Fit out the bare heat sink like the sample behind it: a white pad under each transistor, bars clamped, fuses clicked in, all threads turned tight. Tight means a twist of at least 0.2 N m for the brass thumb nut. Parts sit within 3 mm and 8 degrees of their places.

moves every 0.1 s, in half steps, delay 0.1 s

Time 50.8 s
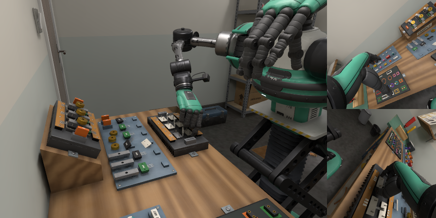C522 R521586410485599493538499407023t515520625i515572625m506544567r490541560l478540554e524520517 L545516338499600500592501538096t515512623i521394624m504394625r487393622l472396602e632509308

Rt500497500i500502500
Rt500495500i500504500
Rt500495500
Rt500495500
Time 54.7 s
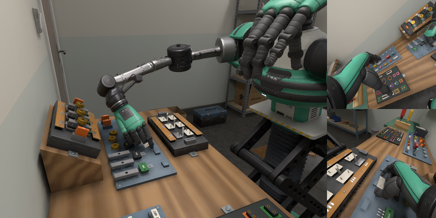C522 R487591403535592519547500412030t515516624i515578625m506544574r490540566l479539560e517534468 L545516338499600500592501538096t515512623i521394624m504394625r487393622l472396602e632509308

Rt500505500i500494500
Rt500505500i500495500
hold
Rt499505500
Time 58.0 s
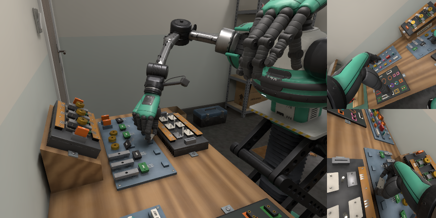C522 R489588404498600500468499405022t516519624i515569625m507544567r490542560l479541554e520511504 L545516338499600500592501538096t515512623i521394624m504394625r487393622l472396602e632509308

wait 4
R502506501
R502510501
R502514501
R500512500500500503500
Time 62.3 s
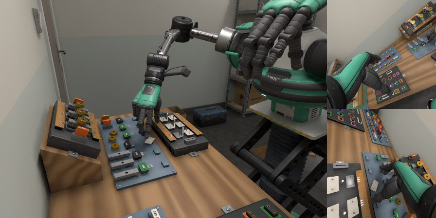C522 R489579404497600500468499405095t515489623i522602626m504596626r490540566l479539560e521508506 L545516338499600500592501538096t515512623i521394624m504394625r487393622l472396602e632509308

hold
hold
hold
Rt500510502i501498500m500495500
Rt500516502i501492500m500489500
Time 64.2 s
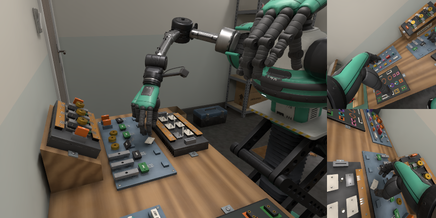C522 R488581405498600500469500405047t515516625i524577625m506577625r490540566l479540560e521509506 L545516338499600500592501538096t515512623i521394624m504394625r487393622l472396602e632509308

R499536502500498500500e495510493
R500528500e496502492
R500516500e498502496
hold
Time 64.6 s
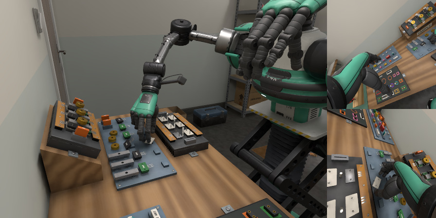C522 R487587406498600500471500404047t515515625i524577625m506578625r490540566l478539560e520511505 L545516337499600500592501538096t515512623i521394624m504394625r487393622l472396602e632509307

hold
hold
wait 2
R500506500
R500512500
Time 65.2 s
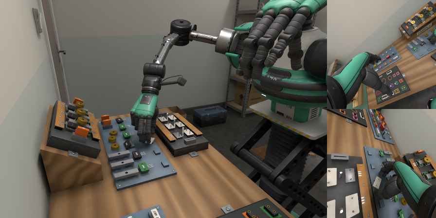C522 R487588406498600500471500404047t515515625i524577625m506578625r490540566l478539560e520511505 L545516337499600500592501538096t515512623i521394624m504394625r487393622l472396602e632509308

R500516500
R501514498
R501512498
R500508500t500503500i500497500m500497500
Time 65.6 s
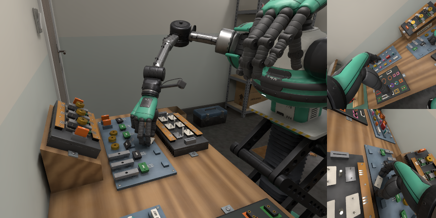C522 R487590406498600500471500404047t515515625i524577625m506578625r490540566l478539560e520513504 L545516338499600500592501538096t515512623i521394624m504394625r487393622l472396602e632509308

Rt500506500i500495500m500495500
Ri500495500m500495500
Ri500495500m500495500
Rt500505500
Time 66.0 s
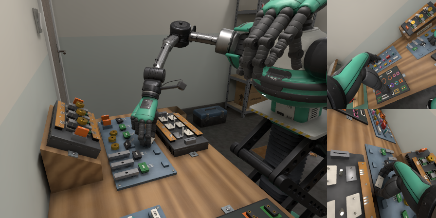C522 R488591406498600500471500404040t515518625i524573625m506574625r490540566l478539560e520513504 L545516338499600500592501538096t515512623i521394624m504394625r487393622l472396602e632509308

Rt500505499r500500499
Rt500507498i499498499m500499499r500500497l500500497
Rl501500497
Rt501507499i500496499m500497499r500500497
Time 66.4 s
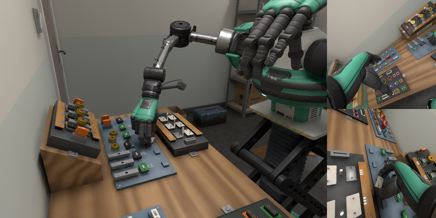C522 R488591406498600501471500404036t515520624i524571625m506571625r490540565l478539559e520513504 L545516338499600500592501538096t515512623i521394624m504394625r487393622l472396602e632509308

Ri500496500r500500497l501501498
Rl500500498
R500498500r500501497l500500498
R500480500
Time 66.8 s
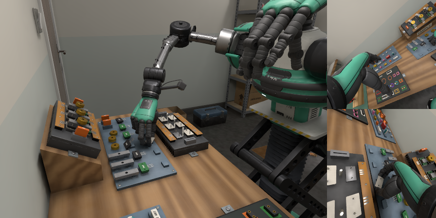C522 R487591406498600500471500404036t515520624i524571626m506571625r490540561l479540555e519513504 L545516338499600500592501538096t515512623i521394624m504394625r487393622l472396602e632509308

R506456500500498500500l500501498
R526430501500480500500
R551422501500460500500
R580444502500436500500e508504522
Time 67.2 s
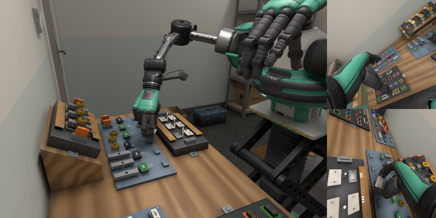C522 R491581406498600500479500402036t515520624i524571626m506571625r490541559l479541553e521511507 L545516337499600500592501538096t515512623i521394624m504394625r487393622l472396602e632509308

R600480503500420500500e499518504
R588510501498428499500e494528498
R562522500498448499500e494524495
R536528501501472498500
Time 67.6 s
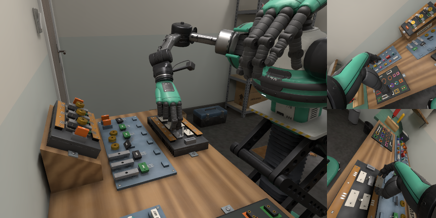C522 R508578406498600499528500404036t515520624i524571626m506571625r490541559l479541553e521514509 L545516338499600500592501538096t515512623i521394624m504394625r487393622l472396602e632509308

R513522500
R503516500
R500506500
hold
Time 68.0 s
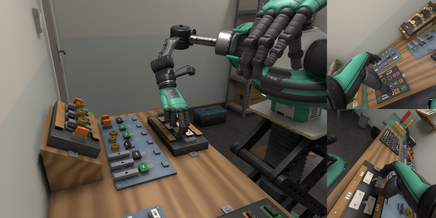C522 R511582406499600500535500407036t515520624i524571626m506571625r490541559l479541553e520517508 L545516338499600500592501538096t515512623i521394624m504394625r487393622l472396602e632509308

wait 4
R500502500500498500500
R498504499
R500504497500498500500
R500504497t499506499
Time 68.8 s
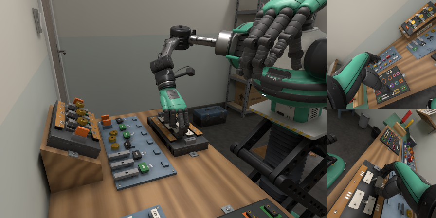C522 R511583406499600500536500407036t515520624i524571626m506571625r490541559l479541553e520517507 L545516338499600500592501538096t515512623i521394624m504394625r487393622l472396602e632509308

R500508500
R500510500
R500512500
R500510500
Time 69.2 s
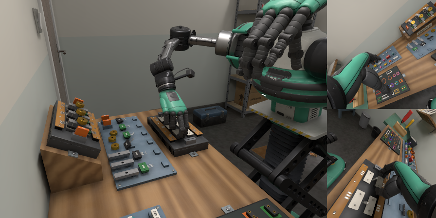C522 R511585406499600500537500407036t514521624i524571626m506571625r490541559l479541553e520518507 L545516338499600500592501538096t515512623i521394624m504394625r487393622l472396602e632509308

R500508500
R500506500t501504500i500497500
Rt500501500i500499500m500499500
Rt500499500i500501500m500501500
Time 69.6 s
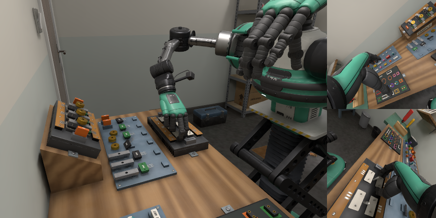C522 R511586406499600500537500407036t514520624i524571626m506571625r490541559l479541553e520519507 L545516338499600500592501538096t515512623i521394624m504394625r487393622l472396602e632509308

Rt500499500i500502500m500502500
Rt500498500i500502500m500502500
Rt500497500i500503500m500503500
Rt500495500i500505500m500504500
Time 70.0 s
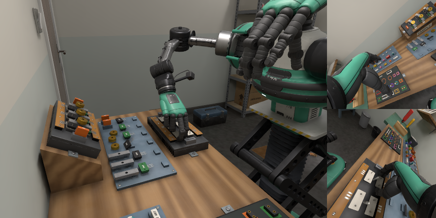C522 R511586406499600500537500407039t514519624i524572626m506573625r490541559l479541553e520519507 L545516338499600500592501538096t515512623i521394624m504394625r487393622l472396602e632509308

Rt500495500i500505500
Rt500495500i500504500
hold
hold
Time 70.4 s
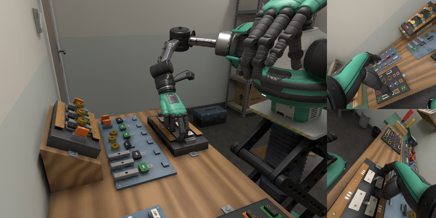C522 R511586406499600500537500407048t514514624i524577626m506577625r490541559l479541553e520519507 L545516338499600500592501538096t515512623i521394624m504394625r487393622l472396602e632509308

hold
hold
R502482501t501502500i500499499m500499500r500499507l500498506
R496464502t501507500i499497500m500497500r500499505l500499505
R471452512i499496500r500500501l500500502
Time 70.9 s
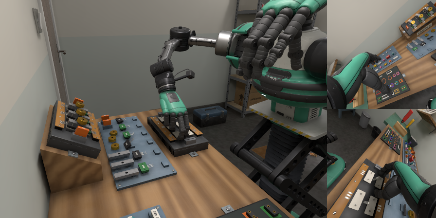C522 R511584406499600500537500407048t514514624i524577625m506577625r490540563l479539556e520518507 L545516337499600500592501538096t515512623i521394624m504394625r487393622l472396602e632509308

R443454528t501506500l501501498e507488514
R415468541t500499500i500502500m500502500r500500502l500500502e504496508
R401488550500498500500r500500502l500499503e500508503
R392500553e495514493
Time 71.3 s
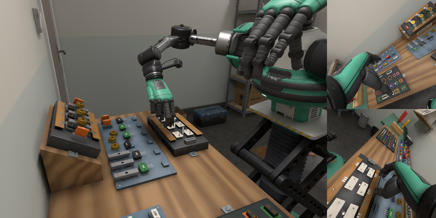C522 R498576412499600500537500407041t515519624i523575626m506575625r490540564l479540558e521516509 L545516338499600500592501538096t515512623i521394624m504394625r487393622l472396602e632509307

R391500552500498500500r500500502e495512488
R394500552e489512475
R395500550e486510464
R403508547
